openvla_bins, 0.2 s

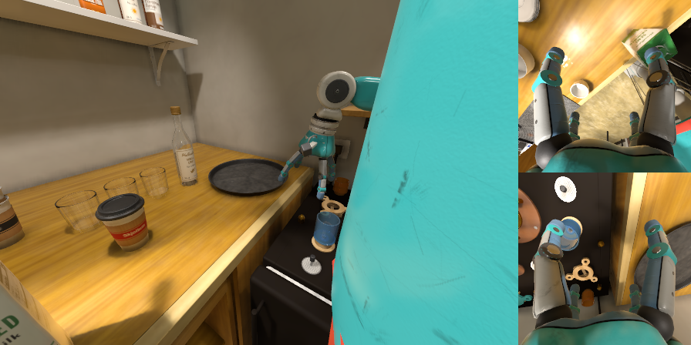R 129 14 462, -12 85 51, -19 -52 83, 126, tips 0 -73 123, 72 0 123, 0 72 123, -72 0 123. L -395 0 38, 0 91 42, 53 -36 77, 126, tips 0 73 123, 73 0 123, 0 -73 123, -73 0 123. Base. Head -58 25. Camera 398, 0 -91 -42

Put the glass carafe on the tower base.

147 132 121 117 134 116 255 128 128 128 128 128 128 128 128 128 128 128 128 128 128 128 128 128 128 255 128 128 128 128 128 128 128 128 128 128 128 128 128 128 128 128 128
